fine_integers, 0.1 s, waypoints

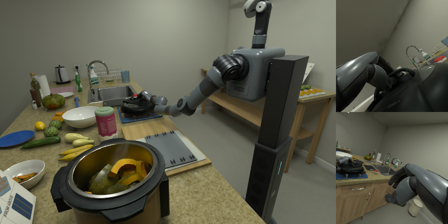R 557 -365 320, 27 46 -84, 85 30 44, 27, tips 17 25 124, 25 68 125, 6 68 125, -13 40 67. L 799 263 128, 81 23 -54, -52 -14 -84, 0, tips 16 -40 121, 24 -50 123, 6 -46 122, -13 -48 119. Base. Camera -422 993 598, 71 -59 -39, -64 -76 -2
55679,-36526,32029,-16259,-25139,-8761,2669,1717,2493,12401,2542,6803,12501,560,6821,12462,-1311,4031,6667,79910,26268,12766,-17845,13523,-7296,0,1601,-4047,12149,2374,-4977,12338,560,-4596,12217,-1271,-4824,11921,0,0,0

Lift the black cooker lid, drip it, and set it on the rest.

55522,-36643,32148,-16258,-25144,-8779,2686,1726,2492,12403,2548,6806,12500,560,6826,12459,-1337,4064,6508,79806,26210,12998,-17896,13549,-7296,0,1738,-6941,10751,2187,-2933,11217,560,-4054,11920,-1368,-4785,11897,-1,0,0
